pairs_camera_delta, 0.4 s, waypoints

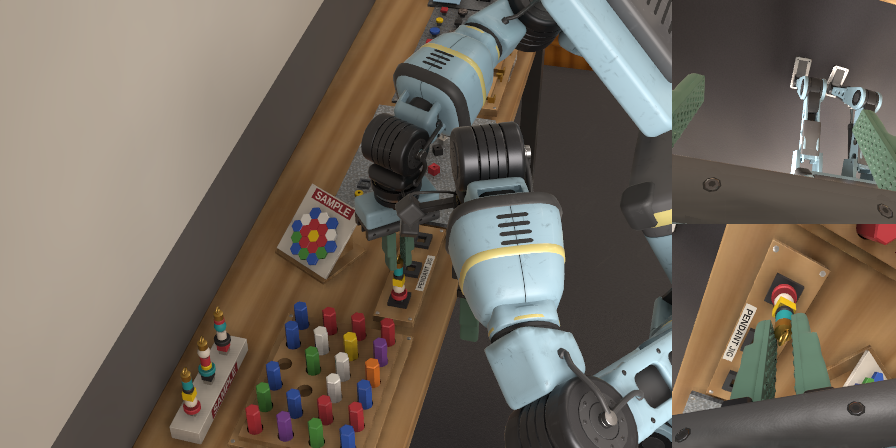R 91 50 1637, 5 75 66, -92 29 -26, 13. L 171 84 1329, 5 75 66, 30 -64 71, 110. Base. Camera 2040, -5 -75 -66

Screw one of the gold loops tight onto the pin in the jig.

R: position x=+0 y=+0 z=+0 rotation rx=+0.0 ry=+0.4 rz=+0.3 grip=+15 | base forward=+0 left=+0 turn_left=+0.0
